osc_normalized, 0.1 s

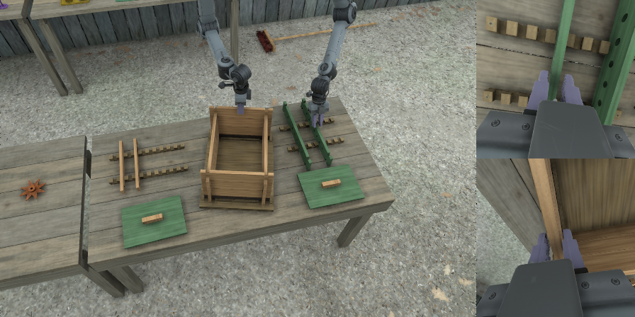R 324 -159 237, 1 0 -100, 96 -27 0, 24. L 373 234 89, 34 0 -94, 0 -100 0, 24. Base. Camera 1382 -411 1390, -56 13 -82, 22 98 0

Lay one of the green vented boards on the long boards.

[0.000, 0.000, 0.000, 0.000, 0.000, 0.000, 0.50, 0.003, -0.001, -0.044, 0.000, 0.000, 0.000, 0.50, 0.000, 0.000, 0.000]
